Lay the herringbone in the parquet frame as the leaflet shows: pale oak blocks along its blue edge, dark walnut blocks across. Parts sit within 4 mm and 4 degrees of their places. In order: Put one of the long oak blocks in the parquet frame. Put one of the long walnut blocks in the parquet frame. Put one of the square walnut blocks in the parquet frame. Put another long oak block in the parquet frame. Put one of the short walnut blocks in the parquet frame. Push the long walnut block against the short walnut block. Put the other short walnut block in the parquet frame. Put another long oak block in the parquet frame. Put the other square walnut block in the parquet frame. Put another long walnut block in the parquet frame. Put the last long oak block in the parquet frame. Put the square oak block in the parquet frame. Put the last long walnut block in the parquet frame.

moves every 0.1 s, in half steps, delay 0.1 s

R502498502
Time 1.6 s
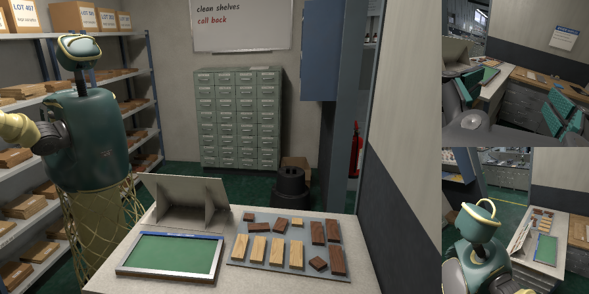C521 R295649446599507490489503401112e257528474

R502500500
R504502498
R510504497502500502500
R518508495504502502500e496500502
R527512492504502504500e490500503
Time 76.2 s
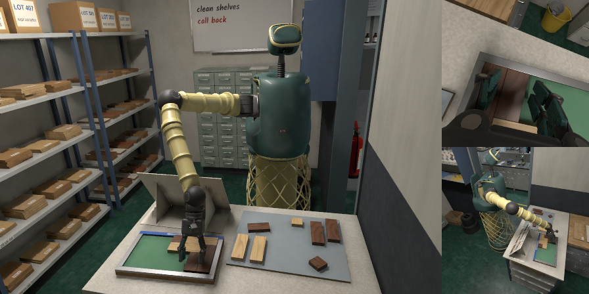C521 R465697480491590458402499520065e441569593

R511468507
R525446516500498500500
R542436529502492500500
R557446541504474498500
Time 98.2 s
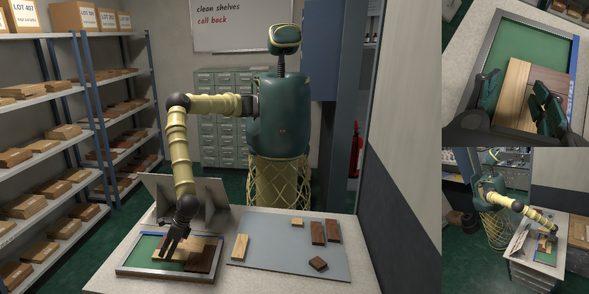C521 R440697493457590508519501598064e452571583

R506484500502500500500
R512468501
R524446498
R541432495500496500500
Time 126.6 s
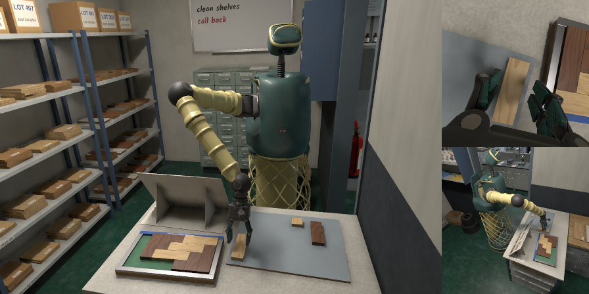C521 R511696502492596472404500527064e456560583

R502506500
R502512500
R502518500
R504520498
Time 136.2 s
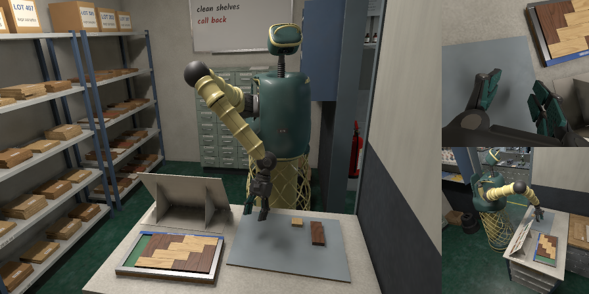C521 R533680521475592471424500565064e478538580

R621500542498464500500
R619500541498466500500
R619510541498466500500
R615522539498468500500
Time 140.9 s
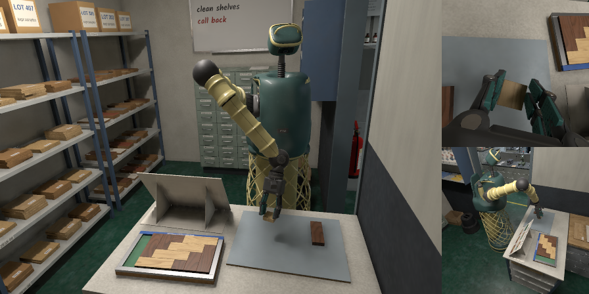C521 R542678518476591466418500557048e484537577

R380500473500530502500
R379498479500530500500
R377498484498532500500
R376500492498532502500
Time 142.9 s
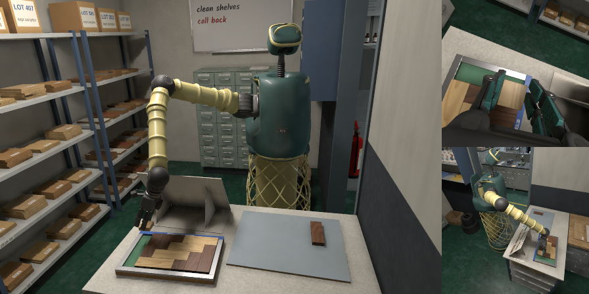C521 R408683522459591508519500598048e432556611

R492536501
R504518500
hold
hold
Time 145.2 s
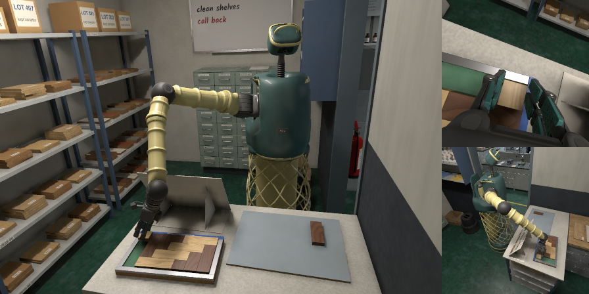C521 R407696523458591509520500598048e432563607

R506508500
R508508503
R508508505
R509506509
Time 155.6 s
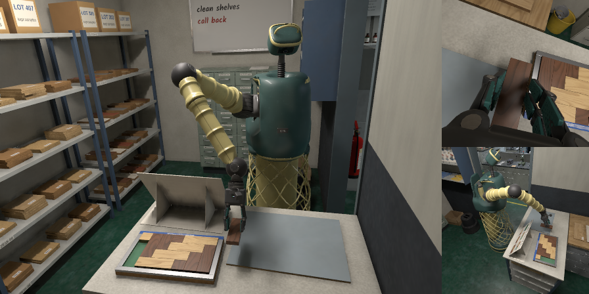C521 R504677497491590457402500522049e461540590

R377498488e447510542
R376498490500498502500
R376498494
R376498496
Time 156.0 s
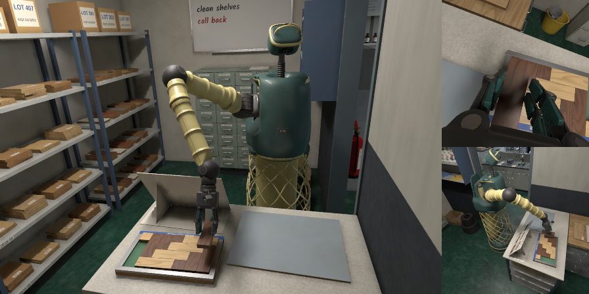C521 R476676494491590457402500521049e449543599

R376498498
R375498502
R375500504
R375498506500498500500
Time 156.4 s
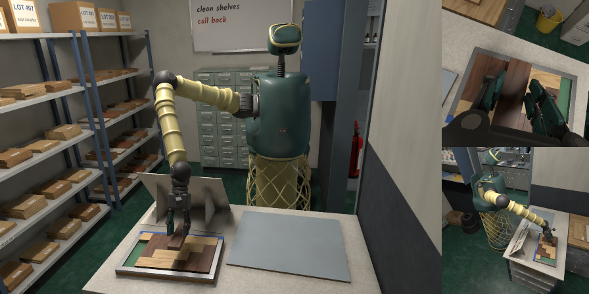C521 R448676494491590457402500520049e436550610

R375498506
R375500504
R377510504
R383522505
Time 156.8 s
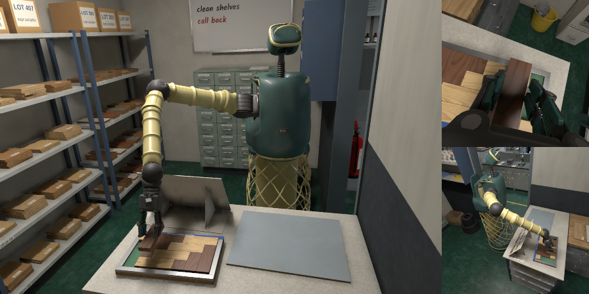C521 R420677494492590457402501519049e424561621

R409544505498500502500
R438558503
R470552502
R494536500
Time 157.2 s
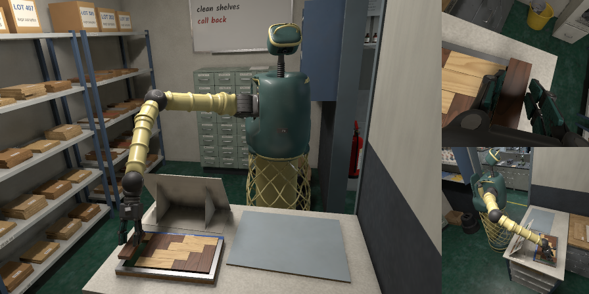C521 R402688495492590457402501519049e419573623

R506516500
R508502501
hold
hold
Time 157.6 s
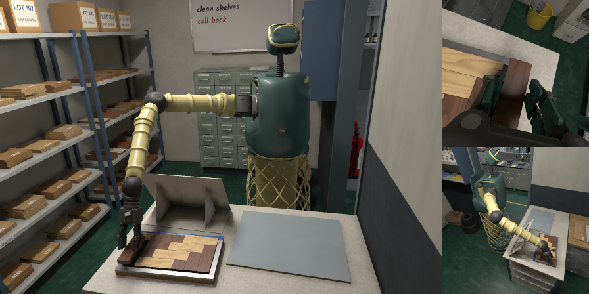C521 R401691495492590456402500519049e419575622

hold
hold
R500500502
hold
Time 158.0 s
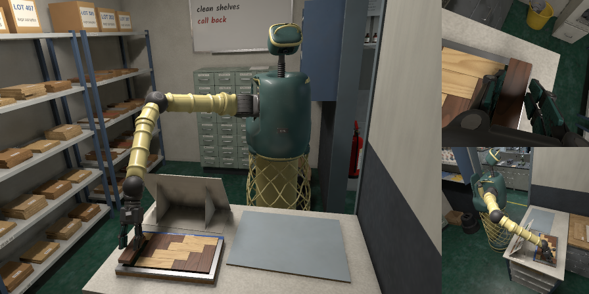C521 R402691495491590457402500519049e419576622

hold
R504498500
hold
hold
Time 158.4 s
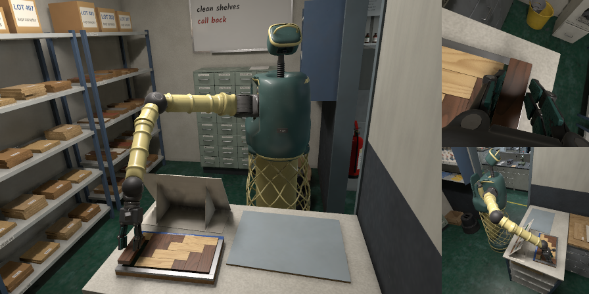C521 R402691495492590457402500519049e419576622

R510502503
R514508503500498502500
R510512503
R504512502
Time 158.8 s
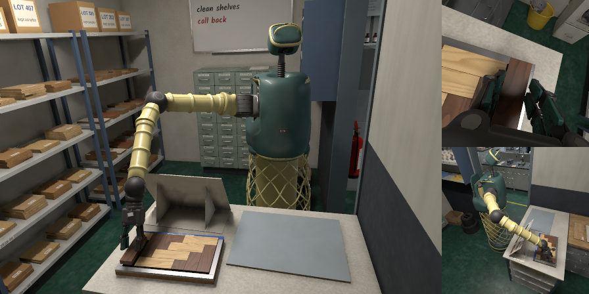C521 R404693496491590456402499518049e419576621

R504510504
R510502505
R513498507
R515498509
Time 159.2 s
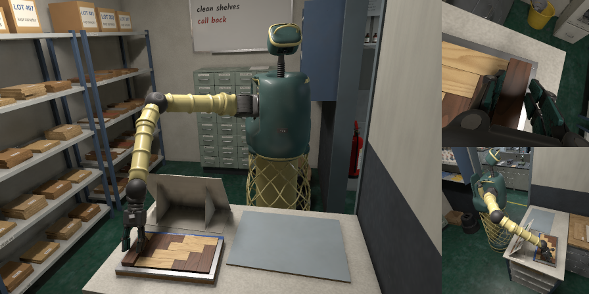C521 R405695496491590456402500518049e419576621

R511502507
R510504503502500498500
R510508503
R510510503
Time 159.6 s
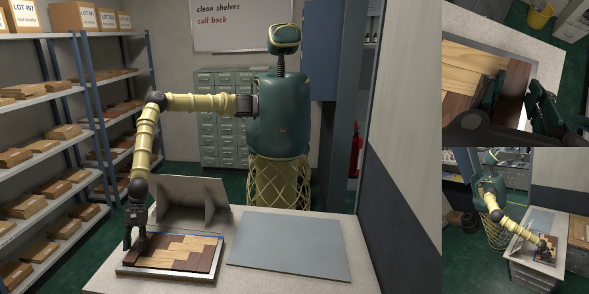C521 R405695497490590457402498519049e420575621

hold
R510504505
hold
hold
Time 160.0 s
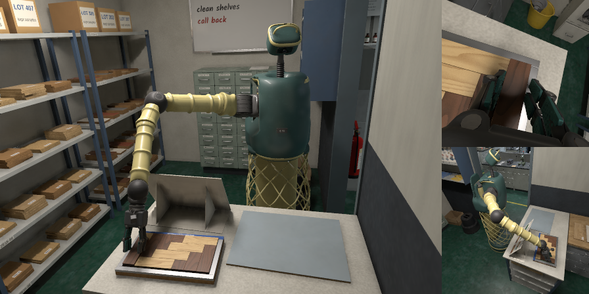C521 R405696497491590457402499519049e420575620

R508502503
hold
R506502500
hold
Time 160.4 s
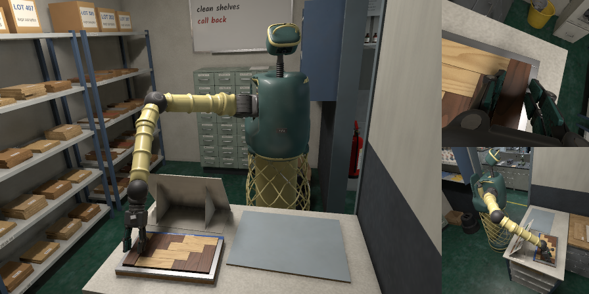C521 R405696497491590457402499519049e420575620

hold
R502498500500500500500
hold
hold
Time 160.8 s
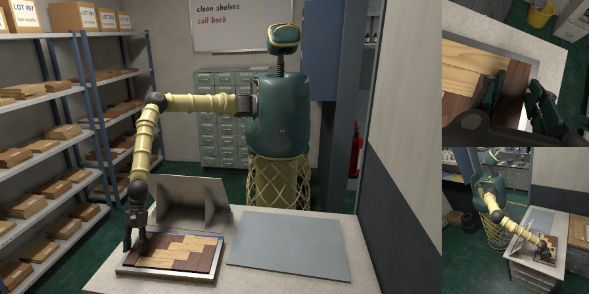C521 R405696497491590457402499519049e420575620

hold
R500498502500500500500
hold
hold
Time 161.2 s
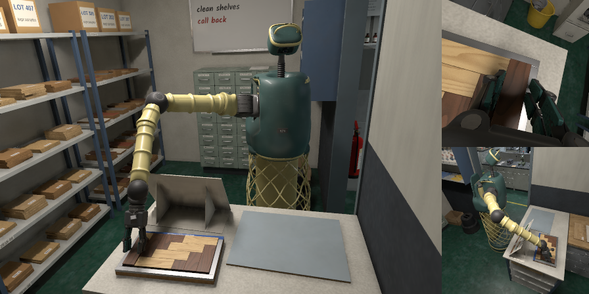C521 R405696497490590457402499519049e420576620

R502498500
hold
R502498500500500500515
hold
hold
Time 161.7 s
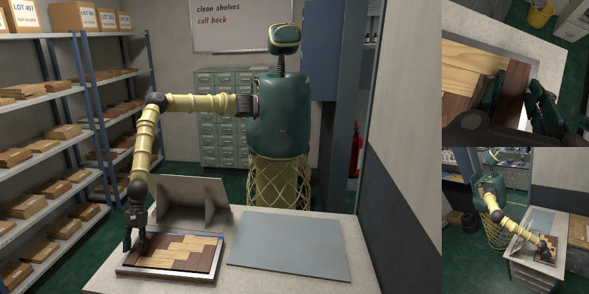C521 R405696497491590457402499519053e420576620

hold
hold
hold
R504486500
R508468501500500498540
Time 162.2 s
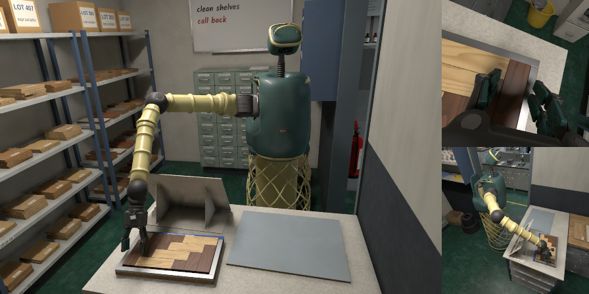C521 R405696497491590457402499519064e420576620

R504442502500500498540
R498424506500500500540
R487410509500500500533
R475404512
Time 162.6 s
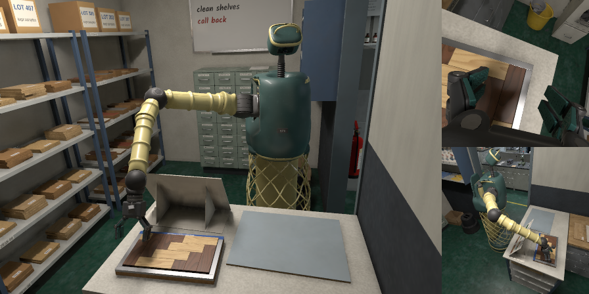C521 R405683498491590457402499519110e418571625

R458408519
R448416524
R438424529
R431432533
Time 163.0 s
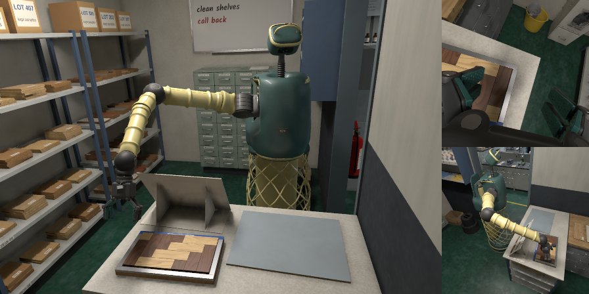C521 R395663502491590457402500519112e415567637

R433442533
R440448529
R456462521
R473476512
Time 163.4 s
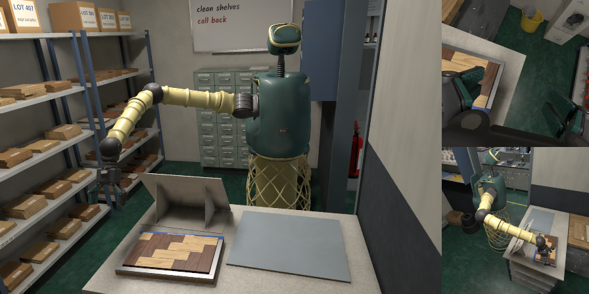C521 R380651509492590457402500519112e411569647

R490486505
hold
hold
hold
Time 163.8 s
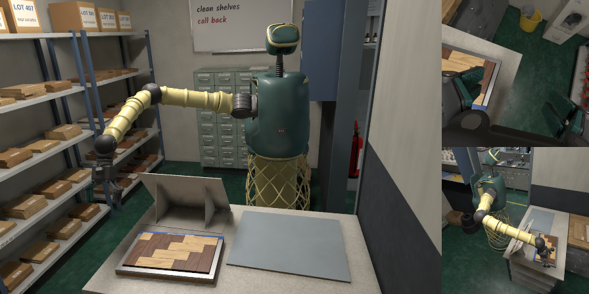C521 R377649510492590457402500519112e411568649

hold
hold
R512494499
R514492499
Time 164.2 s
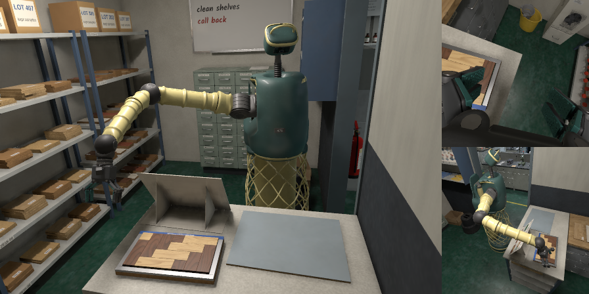C521 R377649510491590457402500519112e411567649

R514494499
hold
hold
hold
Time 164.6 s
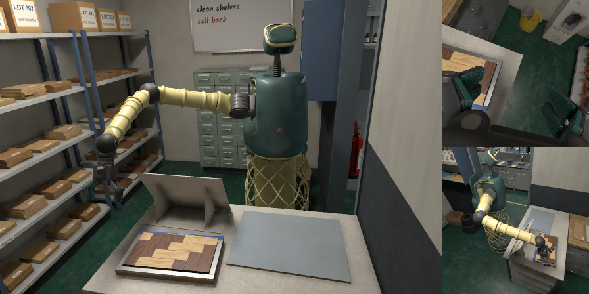C521 R378648510491590457402499519112e411567649

hold
hold
hold
hold
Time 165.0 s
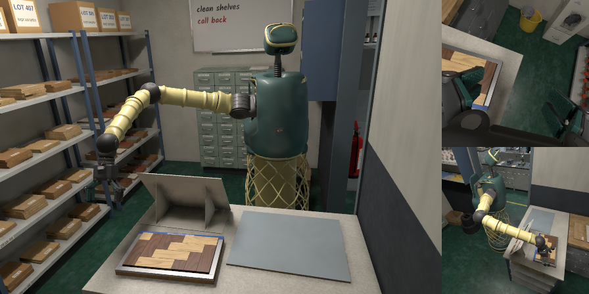C521 R379648510491590457402499519112e411567649

hold
hold
hold
hold
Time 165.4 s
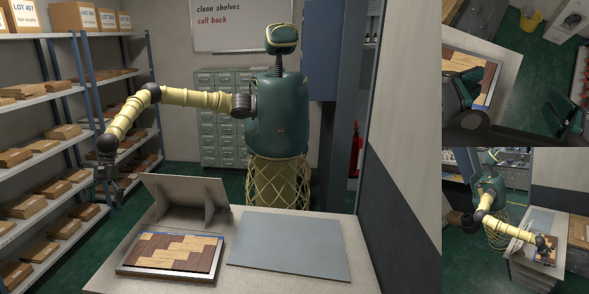C521 R379648510491590457402499519112e411567649

hold
hold
hold
hold
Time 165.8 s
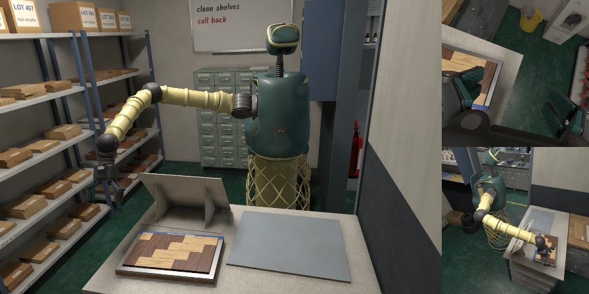C521 R379648510491590457402499519112e411568649

hold
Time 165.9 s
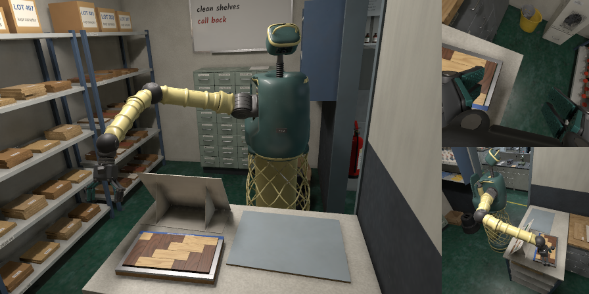C521 R379648510491590457402499519112e411568649

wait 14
R506498500
done
